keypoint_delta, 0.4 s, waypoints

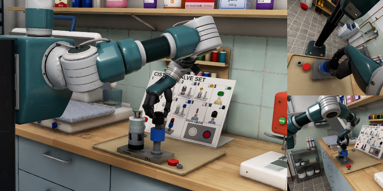R 66 302 1347, 0 100 0, -88 0 -47, 35, tips 13 20 124, 23 70 125, 6 71 125, -10 43 56, -22 42 51. Base. Camera 469, 1 17 99, 100 -4 0

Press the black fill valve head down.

R500500498503501503495501498t501499500i500501500m500501500r500500500l500500500 B500500500
